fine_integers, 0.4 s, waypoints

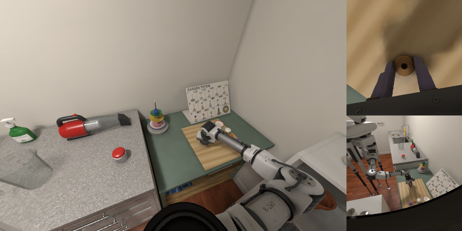R 789 -76 25, 32 -4 -95, -13 -99 0, 33. Base. Head 14 40. Camera 253 20 696, 74 18 -65, 23 -97 0
78920,-7577,2451,30706,-2078,5030,3284,0,0,0,2361,7035

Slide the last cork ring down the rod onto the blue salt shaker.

79328,-5623,7834,30699,-2005,5133,5,3,-11,-1,2357,7035
